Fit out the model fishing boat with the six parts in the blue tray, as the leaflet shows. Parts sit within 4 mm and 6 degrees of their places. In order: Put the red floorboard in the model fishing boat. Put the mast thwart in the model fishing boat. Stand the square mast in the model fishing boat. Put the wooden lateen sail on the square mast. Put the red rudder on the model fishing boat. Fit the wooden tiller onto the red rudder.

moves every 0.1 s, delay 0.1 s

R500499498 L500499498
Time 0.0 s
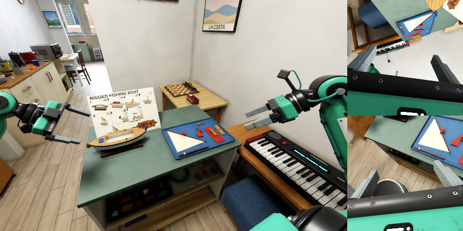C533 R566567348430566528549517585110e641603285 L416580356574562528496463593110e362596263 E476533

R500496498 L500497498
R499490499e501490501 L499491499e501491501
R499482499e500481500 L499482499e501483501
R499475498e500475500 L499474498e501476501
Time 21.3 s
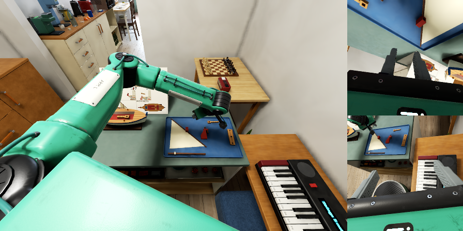C548 R631562264472566570596517522110e636598167 L535635371477585547410500457033e460561361 E523548

L550514483502514500500
L551513482502515500500
L550517481502516500500
L548518481502517500500
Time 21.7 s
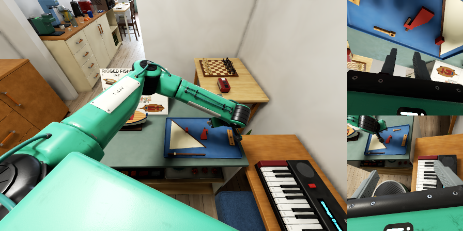C548 R630562264472566570596517522110e636598167 L556641363487584553403500476033e478565355 E523548

L545520481502518499500
L541521483502518499500e530511483
L534521486502515499500
L525520490502512499500
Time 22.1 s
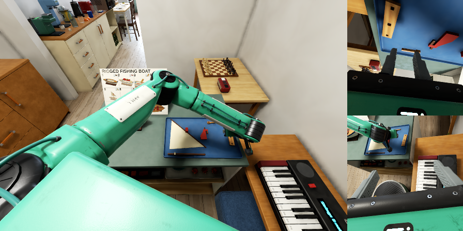C548 R630562264472566570596517522110e636598167 L576650355500582557400500501033e492570348 E523548

L515518494501508499500
L507514498500505500500
L502507500
L500502499500501499500
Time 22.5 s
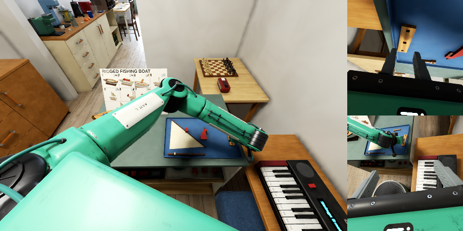C548 R630562264472566570596517522110e636598167 L584657352508581558401500514033e497575344 E523548

L499499499
hold
hold
hold
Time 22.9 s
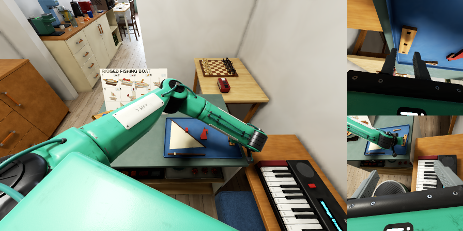C548 R630562264472566570596517522110e636598167 L584658352509581558401500515033e497575344 E523548

hold
hold
L498499500
L497499500
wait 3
L500505503501500500500
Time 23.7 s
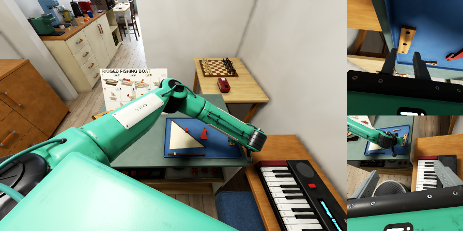C548 R630562264472566570596517522110e636598167 L584658352509581558401500515033e497575344 E523548

L501511506
L500516506
L499517503
L499515501
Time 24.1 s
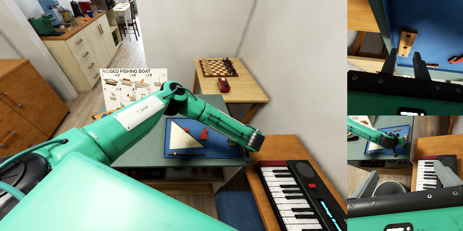C548 R630562264472566570596517522110e636598167 L584662354509581558401500515033e498578343 E523548

L499511499
L499505500
hold
hold
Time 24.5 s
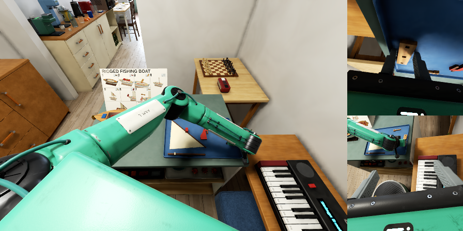C548 R630562264472566570596517522110e636598167 L584668355509581558401500515033e498581341 E523548

L498499499500500500467
hold
hold
L499499500
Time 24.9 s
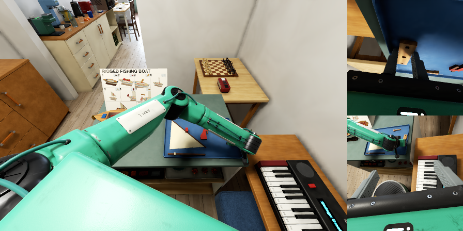C548 R630562264472566570596517522110e636598167 L584668355509581558401500515027e498581341 E523548

hold
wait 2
L499490499
L498480500
L492470503e493479510
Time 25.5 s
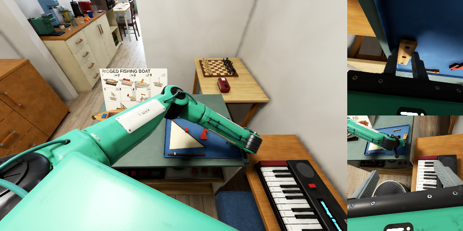C548 R630562264472566570596517522110e636598167 L584665354509581558401500515027e498581342 E523548

L483466507
L471465512500499500500
L461468516
L455471518500499500500
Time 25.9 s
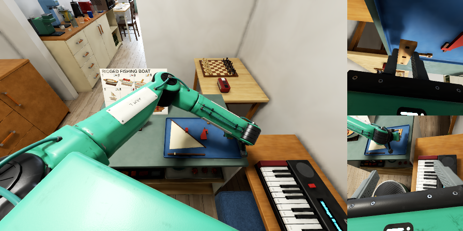C548 R630563264472566570596517522110e635598167 L576652358509581558401500514027e491571348 E523548

L452475518500498501500e459477519
L450479517
L449481516
L448483516500499500500
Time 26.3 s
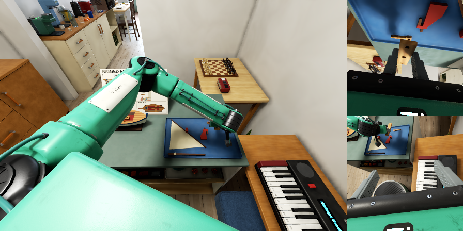C548 R630563264472566570596517522110e636598167 L557642366507581559401500512027e473562357 E523548

L447485515500498500500
Re501499500 L446486514e450485506
L446488513e449486503
L445489512500499500500e447486500
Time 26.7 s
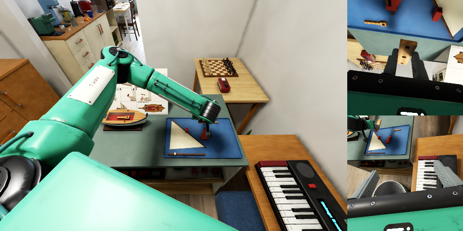C548 R631562264472566570596517522110e636598167 L535636373507581559401500511027e452555362 E523548

L445491511500498500500
L445492510
L445493509
L445493509500499500500
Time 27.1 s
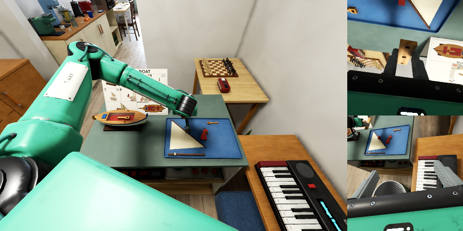C548 R631563264472566570596517522110e636599167 L513633378506581559400500509027e429551361 E523548

L444495508
L444496507500498500500
L444497506e448497476
L443499505e449498472
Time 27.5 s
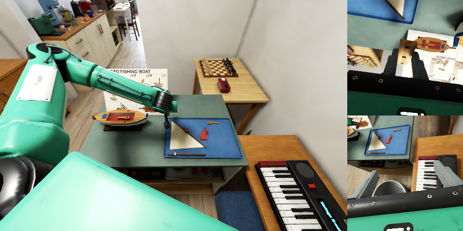C548 R631563264472566570596517522110e636599167 L487631382505581559400500507027e399549352 E523548

L444500504500499501500
L444502502
L444503501500498500500e450516460
L443505501
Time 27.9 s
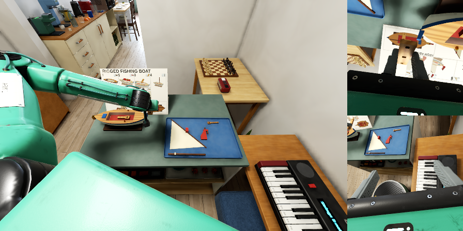C548 R631562264472566570596517522110e636598167 L467631384504581559400500507027e383550342 E523548

L443506500500498500500
L446508498
L450511497500499500500
L458512497500499500500
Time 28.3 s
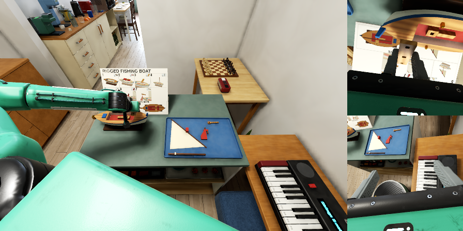C548 R631562264472566570596517522110e637598167 L444634385503581558400500504027e364555323 E523548

L466513497500498500500
L478512497
L487511497
hold
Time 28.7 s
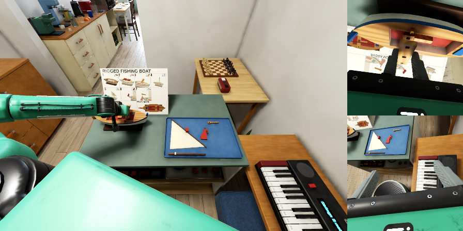C548 R631562264472566570596517522110e637598167 L432640384502581558400500503027e356558312 E523548

hold
L500499499
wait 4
L501500499
hold
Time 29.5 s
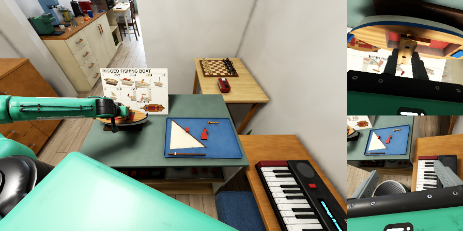C548 R631562264472566570596517522110e637598167 L431641384502581558400500502027e356558311 E523548

hold
hold
L499500499
L499502499501500500500
L499503499
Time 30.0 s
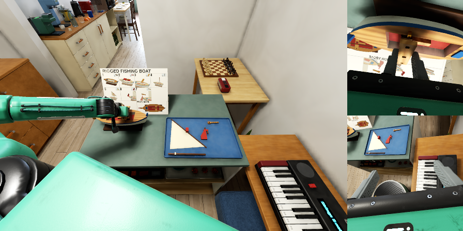C548 R631562264472566570596517522110e637598167 L431641384502581558400500502027e356558311 E523548

L499504499
L499504499
L499504499
L500504499
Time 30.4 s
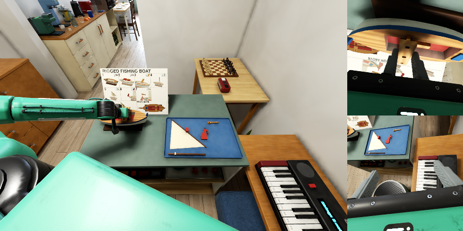C548 R631562264472566570596517522110e637598167 L431643384502581559400500502027e356558312 E523548

L500504499
L500504499
L499504500
L499504500
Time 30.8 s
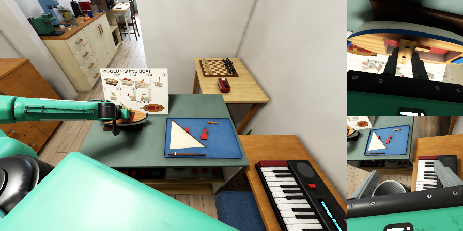C548 R631562264472566570596517522110e637598167 L431645384501581559400500502027e357558313 E523548

L500504499
L500503499
L500502499
L499501499
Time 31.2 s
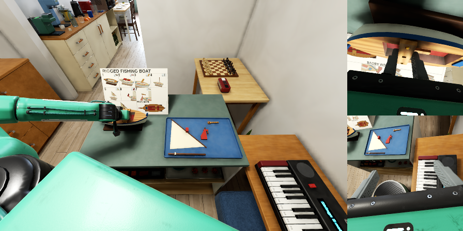C548 R631562264472566570596517522110e637598167 L431647384502581559400500503027e357559314 E523548

hold
L499501499
hold
hold
L499499499
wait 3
L500499499500500500515
hold
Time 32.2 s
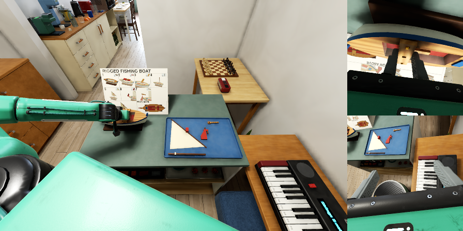C548 R631562264472566570596517522110e637598167 L431647384502581559400500503027e357559314 E523548

hold
hold
L500497498
L500491495
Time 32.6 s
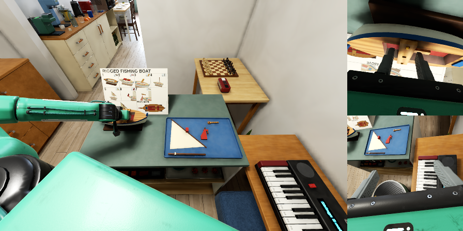C548 R631562264472566570596517522110e637598167 L431647384501581559400500503042e357559314 E523548

L500484492500501500500
L501479490500503500500
L504479489500505500500
L509484489500510500500
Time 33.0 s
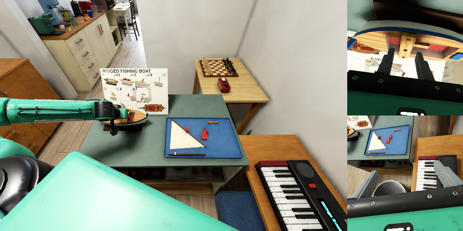C548 R631562264472566570596517522110e637598167 L431641381503581559400500505042e355559309 E523548

L514490490500514500500
L518493490501517500500
L522495489500519500500
L525497488500519500500
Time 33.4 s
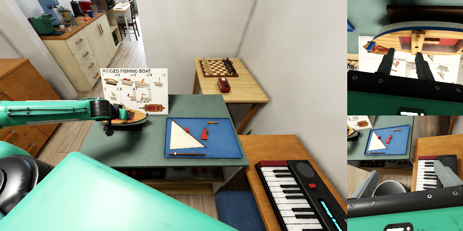C548 R631562265472566570596517522110e637598167 L438636376515581557403500526042e353559305 E523548

L529498487500518499460
L532500486500518499460
L536501485500519500471
L539502484500519500500
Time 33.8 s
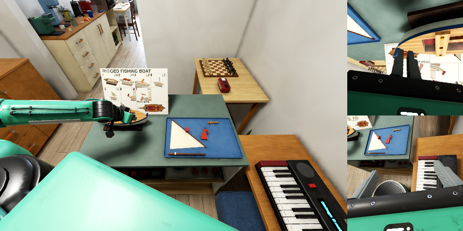C548 R631562265472566570596517522110e637598167 L450636371530581551414500551000e354559307 E523548

L541502483500519500500
L543503482500518500500
L546504481500518500500
L548505479500519500500
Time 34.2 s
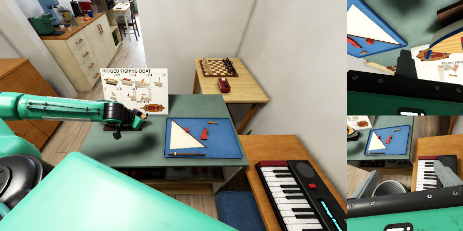C548 R631562264472566570596517522110e637598167 L468638364542581541431500572000e360559318 E523548

L548505478500519500500
L548504475500518500500e533500538
L547504474499518499500e537499537
L546505473499519499500
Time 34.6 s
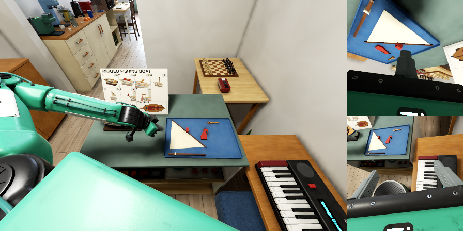C548 R631562264472566570596517522110e637598167 L488640354552581528452500588000e372560333 E523548

L543506473500519500500
L540506474500519500500
L538507475500518500500
L534509478500517500500
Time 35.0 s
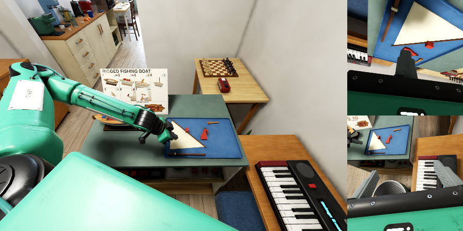C548 R631563264472566570596517522110e636598167 L506643343557581513478500598000e389560346 E523548

L530512482500516500500
L524513487500514499500
L518513490500511499500
L511512493500506500500
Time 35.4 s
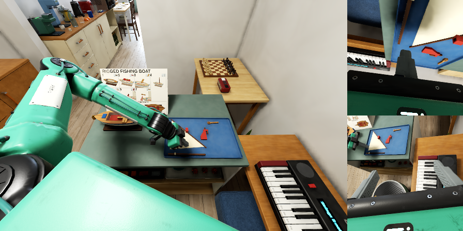C548 R631563264472566570596517522110e636598167 L518648336559581500500500600000e404561355 E523548

L505509496500503500500
L501505499
L499501500
hold
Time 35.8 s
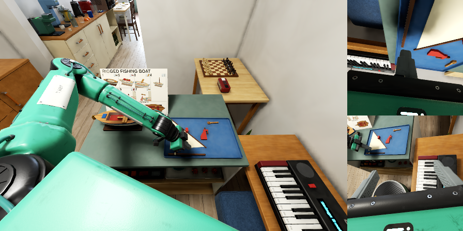C548 R631563264472566570596517522110e636598167 L521652334559581498504500600000e410562357 E523548

hold
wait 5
L505505499500500500513
L511512498
L517519497
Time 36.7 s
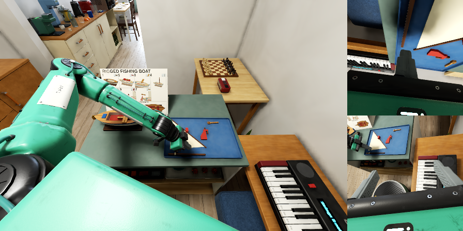C548 R631562264472566570596517522110e636598167 L522653334559581498504500600008e411563357 E523548

L518523497
L515524497
L509522498
L503518499
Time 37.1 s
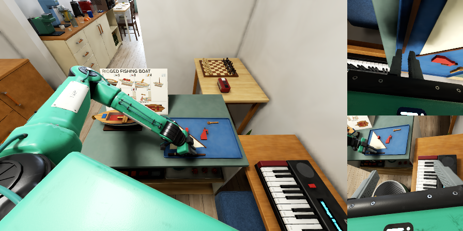C548 R631563264472566570596517522110e636598167 L529662333559581497504500600013e419571358 E523548

L500513499
L498506500
hold
hold
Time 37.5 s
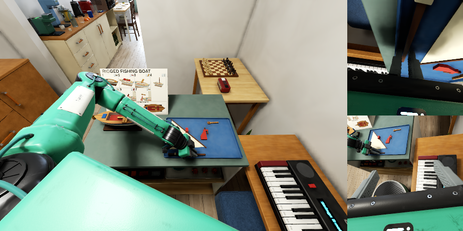C548 R631563264472566570596517522110e636598167 L530668333559581497504500600013e421576358 E523548

L499500499500500500487
hold
hold
hold
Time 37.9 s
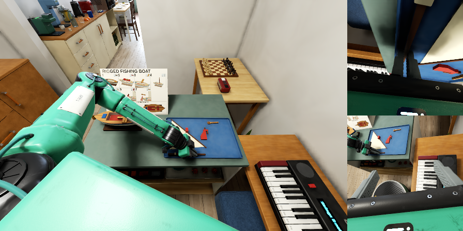C548 R631563264472566570596517522110e636598167 L530668333559581497504500600007e421576358 E523548

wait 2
L499490500
L498481500500499500500
L497474501498495499500
L494473503495490499500
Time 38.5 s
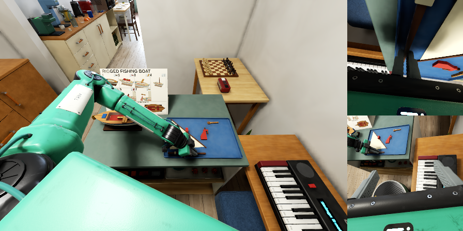C548 R631563264472566570596517522110e636598167 L530664333559581498504500600007e420573358 E523548

L492476505493486498500
L491480506493483498500
L489484506492482498500
L489485507492482498500
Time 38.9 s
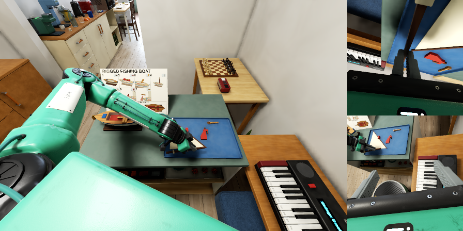C548 R631563264472566570596517522110e636598167 L527655335560580502485509598007e413571357 E523548

L489487507492482497500
L489488507492483497500
L488489507492483497500
L488489507493482497500
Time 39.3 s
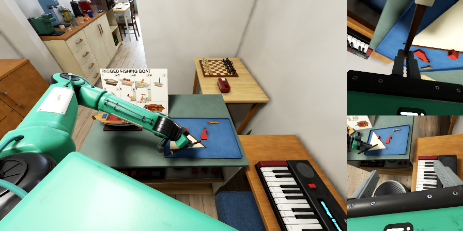C548 R631563264472566570596517522110e636598167 L523649338561579508461521589007e404574353 E523548

L487490508493482497500
L487489508492483496500
L486489509492483496500
L486489509492482496500
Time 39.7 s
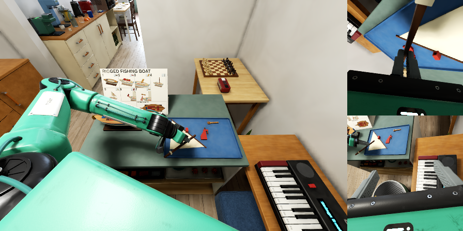C548 R631563264472566570596517522110e636598167 L518645342562577515441533574007e397576349 E523548

L485490509493482496500
L485491510493483495500
L485491510493483495500
L484491511492483495500
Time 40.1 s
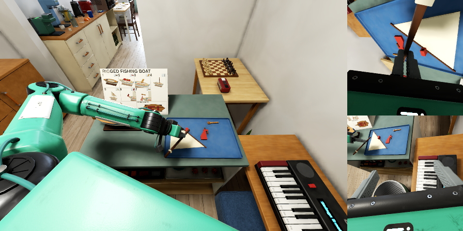C548 R631563264472566570596517522110e636598167 L512640347561576523426545549007e387576343 E523548

L484491511492483495500
L483491512493483495500
L483492512493483494500
L482492512493482494500
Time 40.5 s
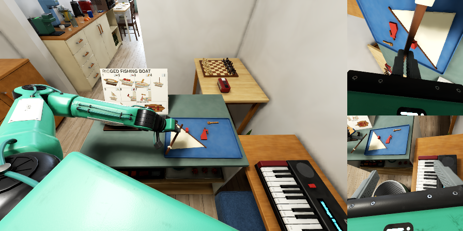C548 R631563264472566570596517522110e636598167 L506637352560575529420554527007e383576340 E523548

L482492513493482494500
L482493513493483494500
L481493513493483494500
L480493512494483494500
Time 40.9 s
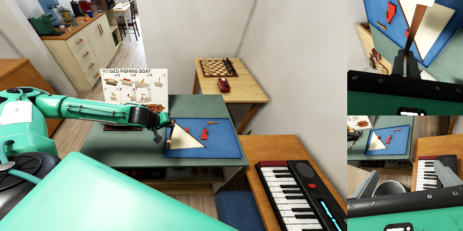C548 R631562264472566570596517522110e636598167 L499634357558573536422562500007e376575335 E523548

L480493512494483493500
L480494512494483493500
L480494512493483493500
L480494512494484492500
